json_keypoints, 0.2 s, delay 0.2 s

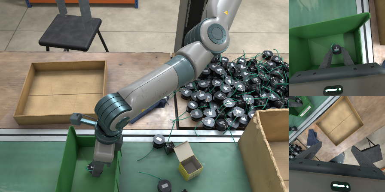R 653 9 290, 0 0 -100, 0 -100 0, 128. L 865 335 33, 26 -12 -96, -69 -72 -10, 38. Camera 993 661 763, -45 -45 -77, -71 70 1
{"right": {"points": [653.3, 8.8, 410.3, 653.0, 82.6, 290.2, 653.1, -65.4, 290.4]}, "left": {"points": [833.7, 349.8, 148.3, 845.3, 314.6, 30.5, 885.2, 356.1, 36.3]}}

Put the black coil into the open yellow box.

{"right": {"points": [653.2, 8.8, 410.3, 653.0, 82.7, 290.3, 653.1, -65.3, 290.3]}, "left": {"points": [833.5, 350.0, 162.4, 846.8, 316.6, 44.9, 883.3, 354.4, 50.1]}}
